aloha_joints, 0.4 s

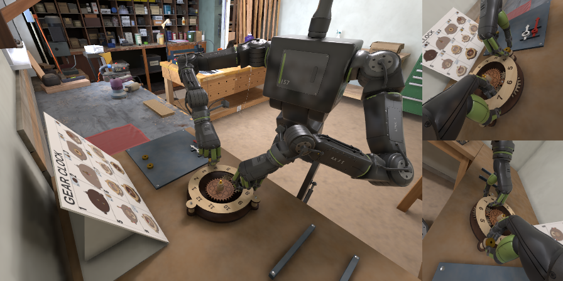R joints 75 51 -91 107 82 -44 -9, 454 -121 912, -1 0 -100, 45 89 0, 17, tips 15 32 124, 24 63 126, 6 64 125, -10 41 57, -22 41 51. L joints 37 27 -45 107 46 -73 1, 466 46 895, 2 -1 -100, -63 78 -2, 26, tips 15 -27 124, 24 -67 125, 6 -68 125, -10 -43 56, -22 -42 51. Torso joints 459. Base. Camera 886 252 1362, -63 -55 -54, -67 75 2
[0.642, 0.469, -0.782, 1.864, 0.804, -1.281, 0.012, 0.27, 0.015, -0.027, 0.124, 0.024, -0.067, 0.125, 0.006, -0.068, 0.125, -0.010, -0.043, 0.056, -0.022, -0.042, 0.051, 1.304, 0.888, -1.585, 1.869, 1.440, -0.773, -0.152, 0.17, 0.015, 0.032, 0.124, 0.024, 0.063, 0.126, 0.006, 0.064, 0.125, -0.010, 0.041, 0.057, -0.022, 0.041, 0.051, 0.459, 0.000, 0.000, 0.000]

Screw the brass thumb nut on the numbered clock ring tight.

[0.641, 0.469, -0.782, 1.864, 0.804, -1.279, 0.010, 0.11, 0.016, -0.042, 0.120, 0.023, -0.059, 0.123, 0.006, -0.059, 0.122, -0.010, -0.043, 0.056, -0.022, -0.042, 0.051, 1.216, 0.861, -1.531, 2.066, 0.772, -1.029, 0.892, 0.02, 0.017, 0.046, 0.119, 0.023, 0.055, 0.123, 0.006, 0.056, 0.121, -0.010, 0.043, 0.056, -0.021, 0.041, 0.052, 0.459, 0.000, 0.000, 0.000]
